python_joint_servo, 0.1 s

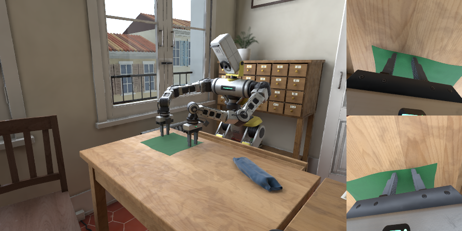R joints 81 28 -88 68 84 -85 -49, 550 -172 754, 0 0 -100, -100 0 0, 37. L joints 60 3 -43 61 40 -107 -53, 548 71 754, 0 0 -100, 100 0 0, 40. Torso joints 275. Base. Camera 1414 860 1210, -65 -72 -24, -74 67 -1
right.servo_j([1.418, 0.488, -1.531, 1.194, 1.458, -1.490, -0.858])
right.gripper.move(0.037)
left.servo_j([1.049, 0.061, -0.757, 1.066, 0.700, -1.871, -0.933])
left.gripper.move(0.040)
torso.move(0.275)
base.move(0.000, 0.000, 0.000)

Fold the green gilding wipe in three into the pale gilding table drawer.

right.servo_j([1.419, 0.488, -1.530, 1.200, 1.458, -1.493, -0.853])
